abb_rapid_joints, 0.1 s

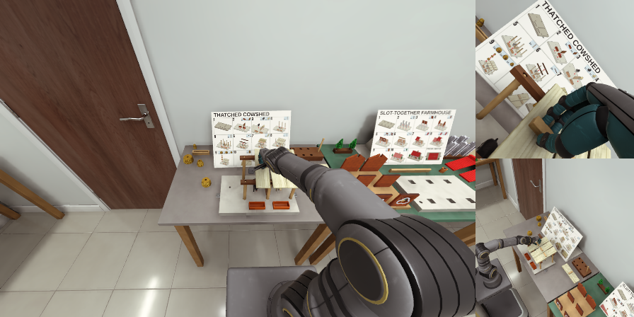R joints -32 -6 -25 125 -31 12 31, 502 44 186, 23 -2 -97, 97 4 22, 8, tips 13 27 104, 20 49 105, 4 47 105. Torso joints 485. Base. Camera 23 157 663, 74 -2 -68, -2 -100 0
MoveAbsJ [-31.8,-5.6,-25.0,124.5,-30.9,12.2,30.8], vmax, fine, tool0;
g_MoveTo 7.9;
Set_thumb [13.3,27.3,104.4];
Set_index [20.3,48.5,105.0];
Set_middle [4.3,47.2,104.9];
Set_torso [484.6];
Set_base [0.0,0.0,0.0];

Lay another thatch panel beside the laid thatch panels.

MoveAbsJ [-32.1,-5.4,-26.0,124.7,-29.6,11.7,29.2], vmax, fine, tool0;
g_MoveTo 0.0;
Set_thumb [13.7,43.6,99.0];
Set_index [19.0,41.8,102.6];
Set_middle [4.6,39.0,100.9];
Set_base [-0.1,0.2,0.0];
